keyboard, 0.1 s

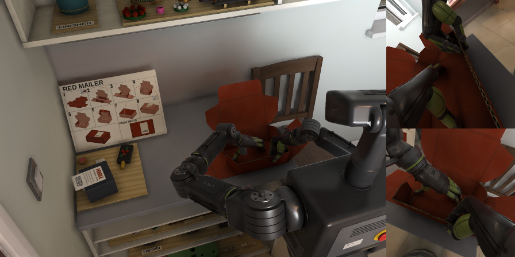R 289 964 893, -31 91 -26, -26 18 95, 0, tips 15 33 123, 21 45 124, 4 48 123, -13 49 122, -27 49 109. L 198 1017 946, 1 100 3, -90 2 -44, 96, tips 15 37 105, 22 -130 107, 4 -130 108, -13 -131 104, -31 -125 83. Base. Camera 1794, -2 66 75, 100 3 0

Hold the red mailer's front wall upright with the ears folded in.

L> r9
